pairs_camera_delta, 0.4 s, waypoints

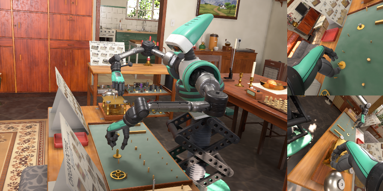R -149 -13 1753, -7 95 29, 34 29 -89, 16, tips 14 29 124, 24 61 126, 6 61 125, -10 41 58, -21 40 53. L -108 209 1178, -7 96 28, 88 19 -43, 30, tips 15 -24 124, 24 -69 125, 6 -69 125, -10 -40 66, -22 -39 60. Base. Camera 595, 8 -96 -27

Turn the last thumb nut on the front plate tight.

R: position x=+1 y=+0 z=+1 rotation rx=-3.4 ry=+40.5 rz=+12.4 grip=-15 thumb thumb_x=+3 thumb_y=+15 thumb_z=-4 index index_x=-2 index_y=-9 index_z=-3 middle middle_x=+0 middle_y=-8 middle_z=-3 ring ring_x=+0 ring_y=+2 ring_z=-2 little little_x=+0 little_y=+1 little_z=-2 | L: position x=+0 y=+0 z=+0 rotation rx=-0.2 ry=+0.4 rz=+0.2 grip=-1 thumb thumb_x=+0 thumb_y=+0 thumb_z=+0 index index_x=-1 index_y=+0 index_z=+0 middle middle_x=+0 middle_y=+1 middle_z=+0 ring ring_x=+0 ring_y=+0 ring_z=+0 little little_x=+0 little_y=+0 little_z=+0 | base forward=+0 left=+0 turn_left=+0.0
